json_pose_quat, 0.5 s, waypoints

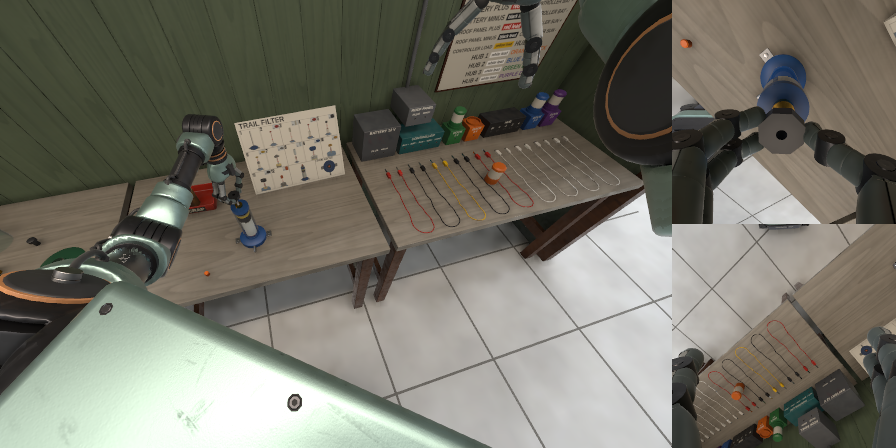R 623 -20 670, 0 0 -100, 0 100 0, 126, tips 0 -75 146, 12 74 147, -12 74 147. L 523 535 251, 0 0 -100, 100 -4 0, 27, tips 0 22 144, 12 -22 146, -12 -22 146. Base. Camera 123 29 865, 54 21 -81, 37 -93 0
{"right": {"position": [0.623, -0.020, 0.670], "rotation": [0.001, 0.000, -1.000, 0.001], "gripper": 0.126, "thumb": [0.000, -0.075, 0.146], "index": [0.012, 0.074, 0.147], "middle": [-0.012, 0.074, 0.147]}, "left": {"position": [0.523, 0.535, 0.251], "rotation": [0.001, -0.722, -0.692, -0.002], "gripper": 0.027, "thumb": [0.000, 0.022, 0.144], "index": [0.012, -0.022, 0.146], "middle": [-0.012, -0.022, 0.146]}, "base": [0.000, 0.000, 0.000]}

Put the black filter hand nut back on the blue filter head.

{"right": {"position": [0.623, -0.019, 0.670]}, "left": {"position": [0.524, 0.536, 0.243], "gripper": 0.012, "thumb": [0.000, -0.001, 0.135], "index": [0.012, -0.005, 0.140], "middle": [-0.012, -0.001, 0.139]}}
